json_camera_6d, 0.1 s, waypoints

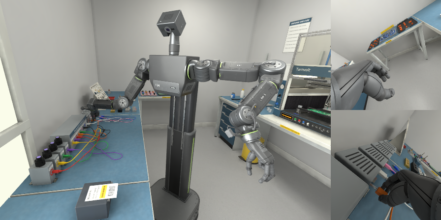R -634 86 1403, -11 95 29, -20 -31 93, 9, tips 13 29 105, 20 50 106, 5 50 105, -8 35 47, -18 35 43. L 304 221 533, -11 96 25, -60 -27 76, 26, tips 13 -20 104, 20 -59 106, 5 -59 105, -8 -34 56, -18 -33 50. Base. Camera 1394, 4 -95 -31
{"right": {"position": [-0.634, 0.086, 1.403], "rotation": [-0.974, -0.047, -0.223, -0.199, -0.305, 0.931], "gripper": 0.009, "thumb": [0.013, 0.029, 0.105], "index": [0.020, 0.050, 0.106], "middle": [0.005, 0.050, 0.105], "ring": [-0.008, 0.035, 0.047], "little": [-0.018, 0.035, 0.043]}, "left": {"position": [0.304, 0.221, 0.533], "rotation": [-0.796, 0.071, -0.601, -0.596, -0.265, 0.758], "gripper": 0.026, "thumb": [0.013, -0.020, 0.104], "index": [0.020, -0.059, 0.106], "middle": [0.005, -0.059, 0.105], "ring": [-0.008, -0.034, 0.056], "little": [-0.018, -0.033, 0.050]}, "base": [0.000, 0.000, 0.000]}

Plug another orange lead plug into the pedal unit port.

{"right": {"position": [-0.642, 0.087, 1.402], "rotation": [-0.971, -0.055, -0.231, -0.203, -0.315, 0.927], "gripper": 0.000, "thumb": [0.021, 0.075, 0.071], "index": [0.014, 0.023, 0.091], "middle": [0.004, 0.028, 0.091], "ring": [-0.008, 0.036, 0.047], "little": [-0.018, 0.034, 0.043]}, "left": {"position": [0.305, 0.221, 0.533], "rotation": [-0.796, 0.070, -0.601, -0.596, -0.266, 0.758], "gripper": 0.026, "thumb": [0.013, -0.020, 0.104], "index": [0.020, -0.059, 0.106], "middle": [0.005, -0.059, 0.105], "ring": [-0.008, -0.034, 0.056], "little": [-0.018, -0.033, 0.050]}, "base": [0.000, 0.000, 0.000]}
